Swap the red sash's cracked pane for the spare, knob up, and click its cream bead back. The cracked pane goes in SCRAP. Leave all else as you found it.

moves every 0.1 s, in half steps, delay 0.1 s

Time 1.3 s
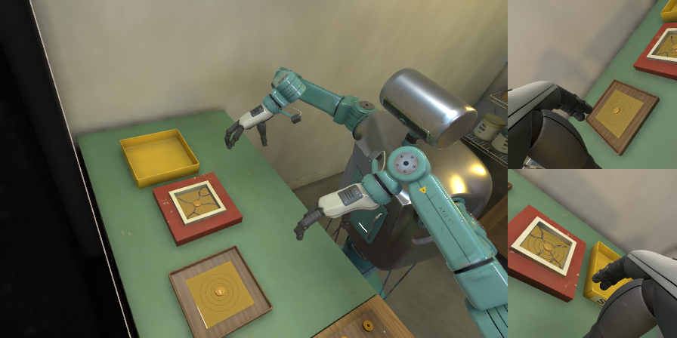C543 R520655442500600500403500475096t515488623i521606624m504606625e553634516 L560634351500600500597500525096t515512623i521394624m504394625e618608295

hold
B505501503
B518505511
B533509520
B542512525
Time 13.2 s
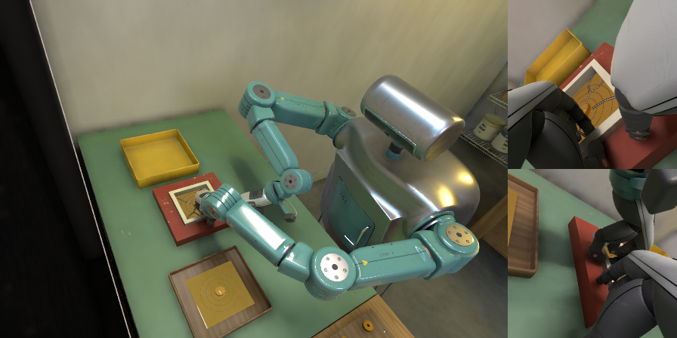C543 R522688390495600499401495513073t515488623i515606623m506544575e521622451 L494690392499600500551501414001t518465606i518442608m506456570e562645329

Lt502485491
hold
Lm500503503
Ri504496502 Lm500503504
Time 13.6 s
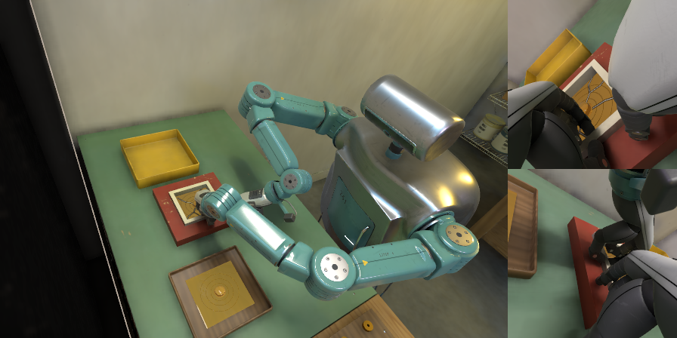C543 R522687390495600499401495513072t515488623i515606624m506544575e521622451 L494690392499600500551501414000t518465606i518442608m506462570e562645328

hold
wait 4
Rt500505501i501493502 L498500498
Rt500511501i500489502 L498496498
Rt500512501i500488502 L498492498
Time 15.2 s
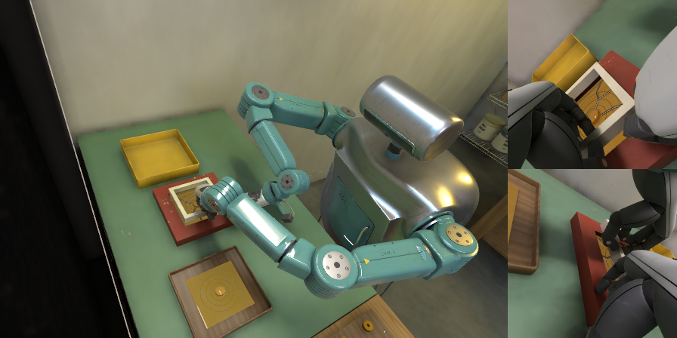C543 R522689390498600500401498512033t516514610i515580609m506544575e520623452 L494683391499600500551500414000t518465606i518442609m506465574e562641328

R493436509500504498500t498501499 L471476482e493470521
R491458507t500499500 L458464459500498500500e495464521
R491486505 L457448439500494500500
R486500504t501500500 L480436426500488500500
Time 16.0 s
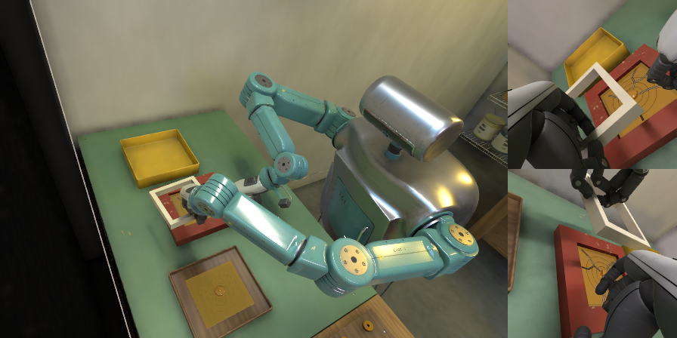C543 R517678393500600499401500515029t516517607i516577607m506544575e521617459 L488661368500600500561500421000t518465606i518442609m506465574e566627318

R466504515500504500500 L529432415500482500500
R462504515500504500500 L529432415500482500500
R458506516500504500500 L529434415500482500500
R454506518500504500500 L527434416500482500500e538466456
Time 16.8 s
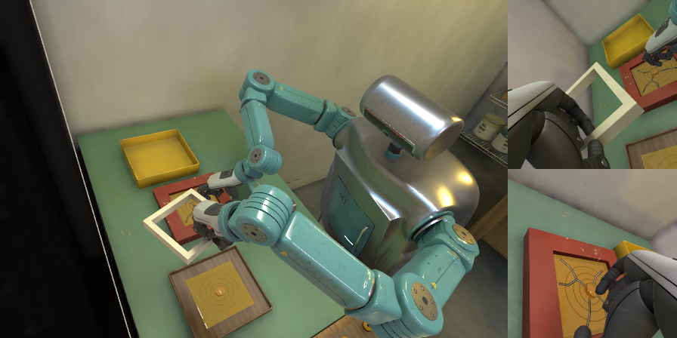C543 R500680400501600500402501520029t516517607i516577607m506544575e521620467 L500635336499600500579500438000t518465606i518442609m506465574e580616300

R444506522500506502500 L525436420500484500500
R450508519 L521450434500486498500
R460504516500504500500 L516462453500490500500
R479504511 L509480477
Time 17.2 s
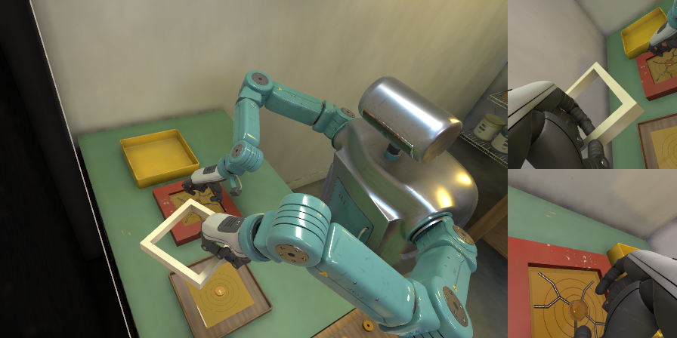C543 R488682404500600500403500524029t516517607i516577607m506544575e521622471 L506622318500600500586500448000t518465606i518442609m506465574e586609296

L503492492500498500500
hold
R500500500
hold
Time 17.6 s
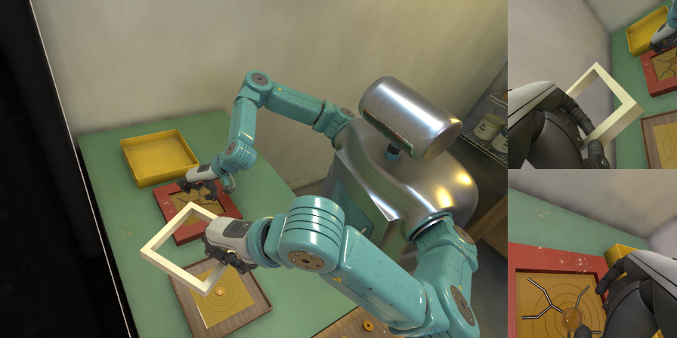C543 R486682405501600500403501525029t516517607i516577607m506544575e521622471 L507620316499600500586500449000t518465606i518442609m506465574e586609296

R500506498t500506499i500495500
R500520498500500502500 L498502500
R500532498i500495500
R500538498i500495500
R500536498i501495500
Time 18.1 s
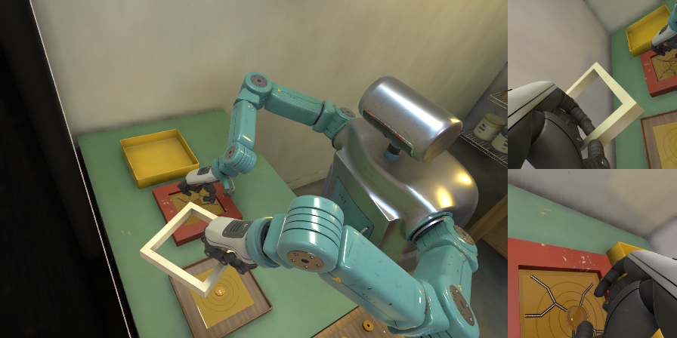C543 R486685405500600500403500525021t516522606i517572607m506544575e520624470 L506620316500600500586500449000t518465606i518442609m506465574e586609296

R498528500t501501500i501495500
R500520500t500496500i501495500
R500508500i500496500
Ri500496500
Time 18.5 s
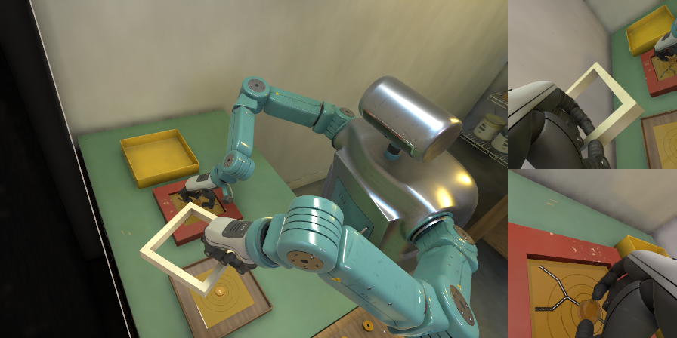C543 R486692404500600500403500525019t517521606i518566607m506544575e520627469 L506620317500600500586500449000t518465606i518442609m506465574e586609296

Rt500502500i499500500
R500500500t500506500i500498499m500500498
Rt501509498i501494497m500500497
Rt501511497i502491496m500500497
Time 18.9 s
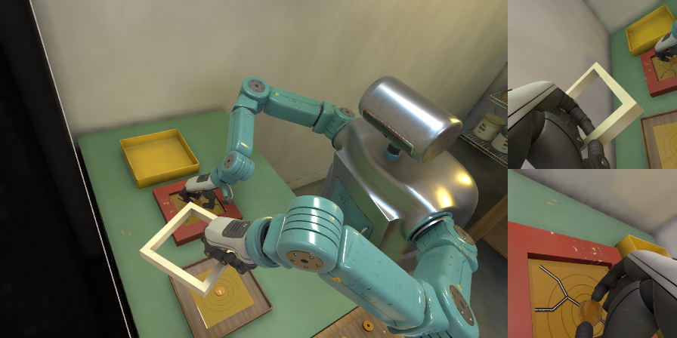C543 R486692404500600500403500525016t516523606i518564607m506544574e520627469 L506620316500600500586500449000t518465606i518442609m506465574e586609296

Rm500500497
Rt501509498i502491497m500500497
Ri501490496m500500497
Rm500500497 L500500500
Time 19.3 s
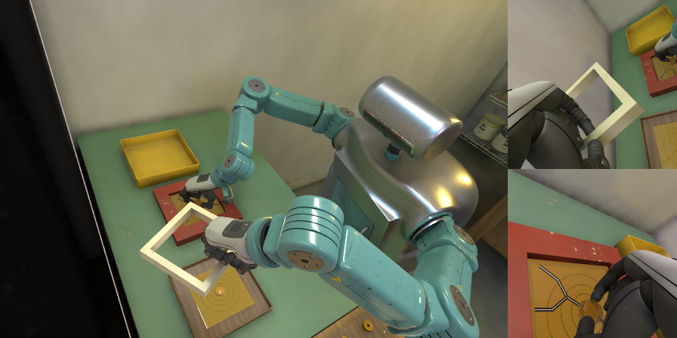C543 R486691404500600500403500525012t517527606i519563607m506544570e520627469 L506620317499600500586500449000t518465606i518442609m506465574e586609296

R500500500m500500497
R500486502
R498468502m500500497
R493440507e508466511
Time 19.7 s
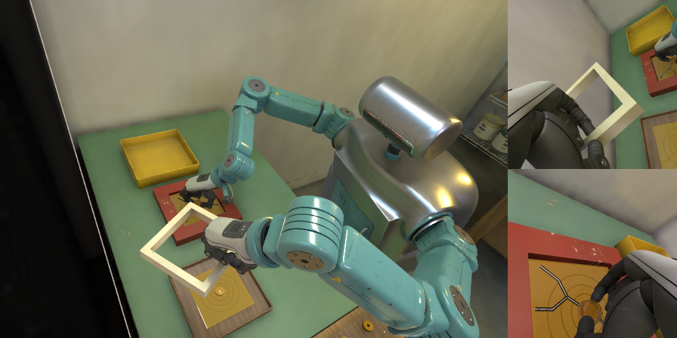C543 R486691404500600500403500525011t517527607i518564608m506544566e520627470 L506620316500600500586500449000t518465606i518442609m506465574e586609296

R486428518e511460519
R466442545m500501498e514472543
R445472572e514494557
R433492586e515508563
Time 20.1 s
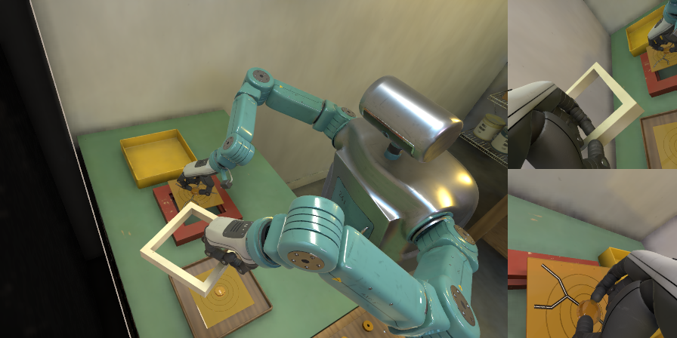C543 R482678409500600500403500525012t518527607i518563608m506544564e522620474 L507620316499600500586501449000t518465606i518442609m506465574e586609296

R431498588e516510560
R431500586e518508554
R431502586
R431502588t499508495
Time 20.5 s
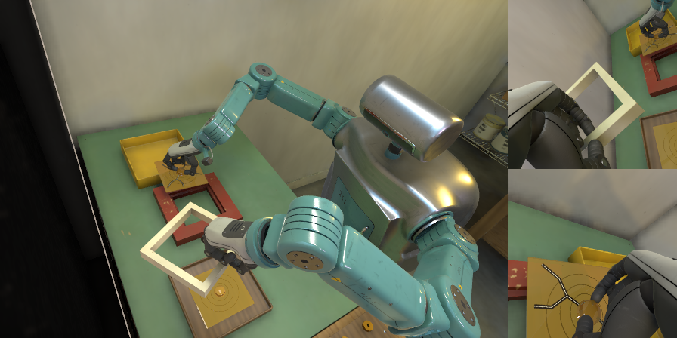C543 R468678427500600500403500525012t518527607i518563608m506545563e525622486 L506620316500600500586500449000t518465606i518442609m506465574e586609296

R431502588
R434500582
R441500573
R456500559500500502500
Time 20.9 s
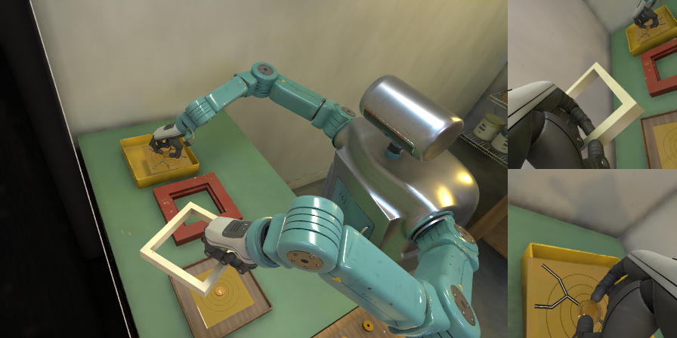C543 R452678446500600500403500525012t518527607i518564608m506545563e527625494 L506620317499600500586500449000t518465606i518442609m506465574e586609296

R469500541
R485500520
R495498507
hold
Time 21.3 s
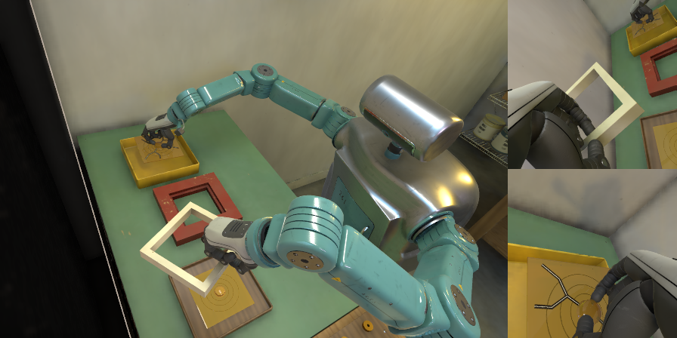C543 R447678453500600500403500525012t518528607i518564608m506545563e527626494 L506620317500600500586500449000t518465606i518442609m506465574e586609296

hold
hold
R500512500498500500500
R502528500496500499500
R502546500497500496500
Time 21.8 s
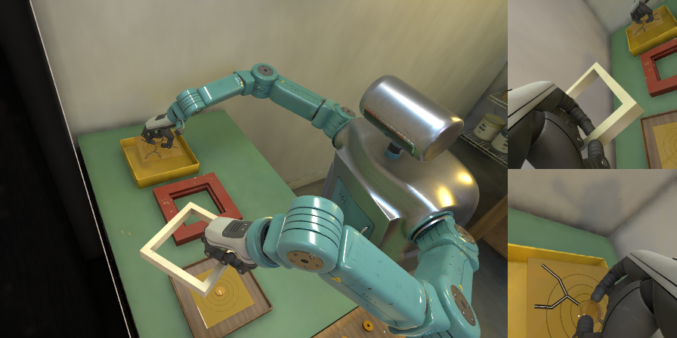C543 R447680453500600499403500525012t518528607i518564608m506545563e528627495 L506620316499600500586500449000t518465606i518442609m506465574e586609296

R500554498t498507495i502489494
R500552498
R500542500498500500500
R500530500
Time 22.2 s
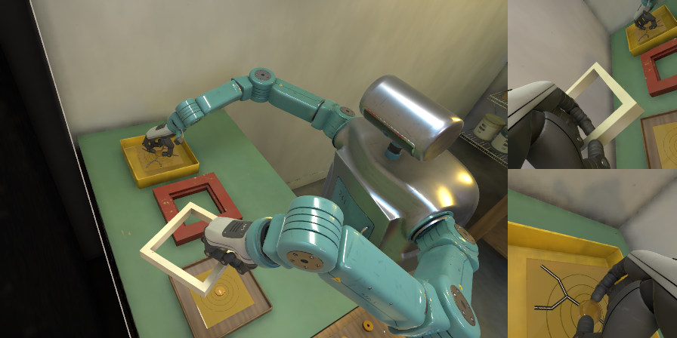C543 R447690453501600498403502525012t517528607i518564608m506545563e527631494 L506620316500600500586500449000t518465606i518442609m506465574e586609296

R500522500
R500510500
hold
hold
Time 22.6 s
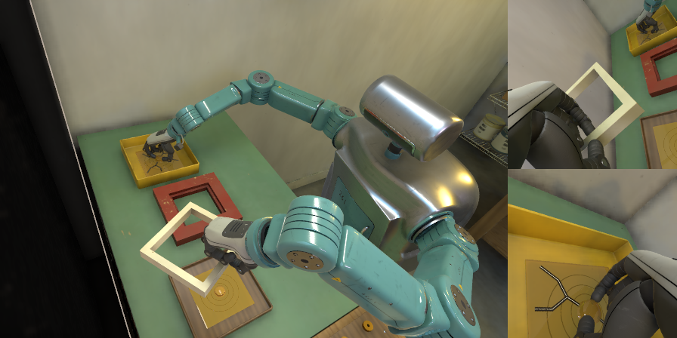C543 R447694453501600497403502525012t517528607i518564608m506545563e527632494 L506620316499600500586500449000t518465606i518442609m506465574e586609296

Rt499505498i502491496
R500498500t500502499i501497499
Rt500499500i500501500
R500494500t500498500
R500484500t500497500i499502500
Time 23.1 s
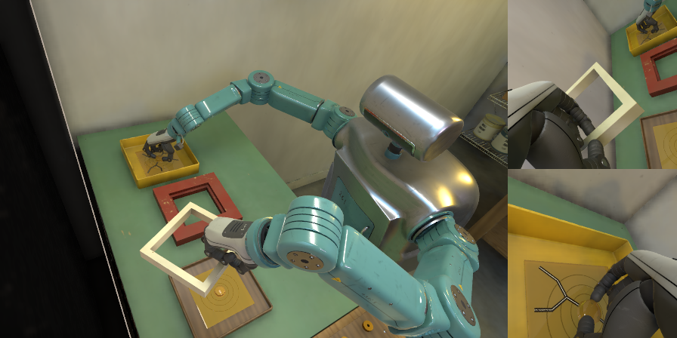C543 R447694453501600497403502525013t517527607i518565609m506545563e527632494 L506620316500600500586500449000t518465606i518442609m506465574e586609296

R502470500t500497500i500503500
R503444495500498500500t499494500i499508500m500499504e505472503
R506424487500496500500t498490501i499512499m500500506e504460499
R522430457500490500500t499493500i499509499m500500506e501464494
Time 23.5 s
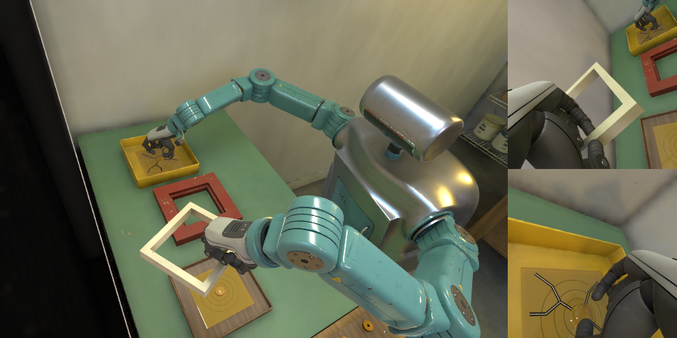C543 R447688453501600497403502524018t517523607i517568608m506545564e527630495 L506620317500600500586500449000t518465606i518442609m506465574e586609296

R539452428500484500500m500500506e499476490
R548478409502478500500m500499505
R551494400502476500500m500499504
R553502398500476500500
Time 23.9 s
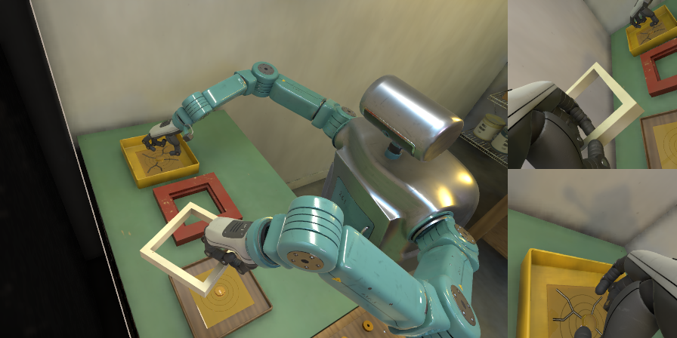C543 R455677438501600498401501512029t516516607i516577608m506544572e526624491 L506620317500600500586500449000t518465606i518442609m506465574e586609296

R553504400500476500500
R551502400500476500500m500500501
R551502400500476500500
R553502400500476500500
